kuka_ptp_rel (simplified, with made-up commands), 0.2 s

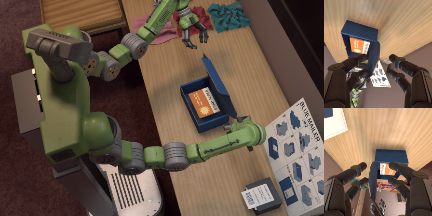R joints 13 22 43 53 103 -153 -114, 608 -168 957, 8 57 -81, -99 -1 -10, 44, tips 19 -30 147, 18 30 146, -18 29 146, -18 -29 146. L joints 27 32 38 45 116 -159 -98, 616 286 994, 16 -64 -75, 96 29 -4, 44, tips 19 30 147, 18 -30 147, -18 -30 147, -18 31 147. Torso joints 665. Base. Camera 192 -796 2398, 9 50 -86, 94 -32 -9

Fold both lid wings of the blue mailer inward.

R: PTP_REL {A1 -0.82, A2 4.35, A3 -2.10, A4 -4.17, A5 -0.53, A6 -0.16, A7 0.56}
R: GRIP(44.2)
L: PTP_REL {A1 -1.80, A2 7.59, A3 -8.61, A4 -1.00, A5 -3.17, A6 -2.26, A7 -12.21}
L: GRIP(43.5)
